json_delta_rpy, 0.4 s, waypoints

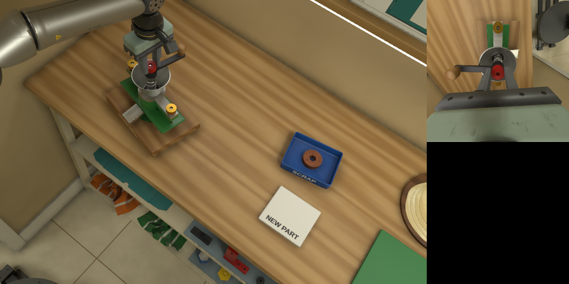R 715 -8 229, 0 0 -100, -99 16 0, 28. Base. Camera 225 -476 1052, 44 23 -87, 60 -79 10

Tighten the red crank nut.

{"arm": {"position": {"x": 0.1, "y": 0.0, "z": -1.0}, "rotation": {"roll": -0.3, "pitch": 0.3, "yaw": -52.0}, "grip": 0.00}, "base": {"forward": 0.0, "left": -0.1, "turn_left": 0.0}}
